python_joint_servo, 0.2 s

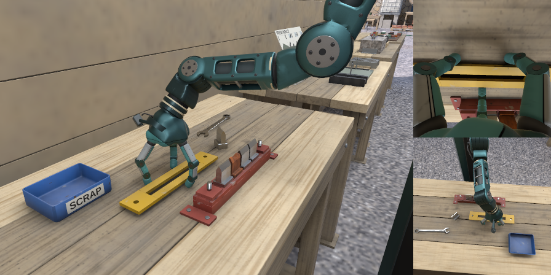R joints 16 11 71 36 -60 116, 477 -56 16, 0 0 -100, -81 -59 0, 91, tips 0 -54 153, 48 28 153, -46 27 153. Torso joints 811. Base. Camera 301 563 389, 13 -91 -40, -99 -15 1
arm.servo_j([0.281, 0.193, 1.239, 0.626, -1.053, 2.022])
arm.gripper.move(0.091)
arm.move_thumb(0.000, -0.054, 0.153)
arm.move_index(0.048, 0.028, 0.153)
arm.move_middle(-0.046, 0.027, 0.153)
torso.move(0.811)
base.move(0.000, 0.000, 0.000)

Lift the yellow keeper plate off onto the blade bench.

arm.gripper.move(0.090)
arm.move_index(0.046, 0.027, 0.153)
arm.move_middle(-0.046, 0.026, 0.153)
